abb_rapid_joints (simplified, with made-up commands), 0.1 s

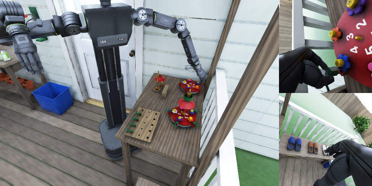R joints 142 98 -115 125 88 -81 19, 402 -379 506, 0 0 -100, 99 17 0, 81, tips 13 -10 103, 18 89 104, 3 90 105, -11 90 102, -24 88 86. L joints 24 79 -91 60 -89 -14 155, 305 694 81, 0 53 -85, -98 18 12, 4, tips 14 -26 105, 14 -49 106, 6 -38 53, -9 -36 47, -18 -35 42. Torso joints 933. Base. Camera 1029 -237 774, -71 33 -62, 42 91 0
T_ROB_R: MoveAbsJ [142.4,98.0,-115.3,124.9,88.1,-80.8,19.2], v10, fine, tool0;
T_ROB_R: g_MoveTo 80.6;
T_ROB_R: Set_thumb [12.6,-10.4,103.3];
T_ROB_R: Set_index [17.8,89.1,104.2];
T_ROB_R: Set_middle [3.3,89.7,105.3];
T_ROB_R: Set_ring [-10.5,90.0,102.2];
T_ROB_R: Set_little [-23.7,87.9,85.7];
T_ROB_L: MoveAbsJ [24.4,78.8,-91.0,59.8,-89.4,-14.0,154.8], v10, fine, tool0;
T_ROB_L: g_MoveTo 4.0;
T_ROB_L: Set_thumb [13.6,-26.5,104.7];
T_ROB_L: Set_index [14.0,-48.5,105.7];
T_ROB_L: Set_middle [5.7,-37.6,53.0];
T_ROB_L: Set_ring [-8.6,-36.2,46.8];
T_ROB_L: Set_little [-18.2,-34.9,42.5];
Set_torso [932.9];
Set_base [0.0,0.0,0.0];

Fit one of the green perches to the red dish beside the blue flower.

T_ROB_R: Set_thumb [12.5,-10.3,103.3];
T_ROB_R: Set_index [17.8,89.0,104.3];
T_ROB_R: Set_ring [-10.6,89.9,102.2];
T_ROB_L: MoveAbsJ [23.4,75.8,-91.4,56.0,-90.1,-16.3,157.6], v200, fine, tool0;
T_ROB_L: g_MoveTo 0.0;
T_ROB_L: Set_thumb [14.8,-35.8,102.3];
T_ROB_L: Set_index [15.3,-38.6,102.4];
T_ROB_L: Set_middle [5.7,-37.1,53.6];
T_ROB_L: Set_ring [-8.9,-35.6,46.5];
T_ROB_L: Set_little [-17.7,-34.4,42.9];
